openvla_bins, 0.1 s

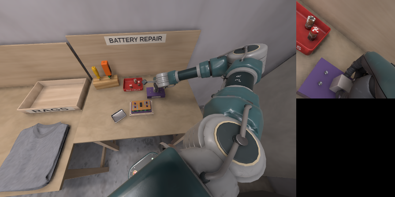R 58 -77 753, 0 55 83, -8 -83 55, 14, tips 15 26 125, 15 65 126, 6 44 74, -10 41 65, -21 39 59. Base. Head -35 56. Camera 649, 0 -55 -83

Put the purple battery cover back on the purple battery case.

128 128 128 128 128 128 0 129 132 127 129 125 127 128 128 127 128 128 126 128 128 127 128 128 128 128 128
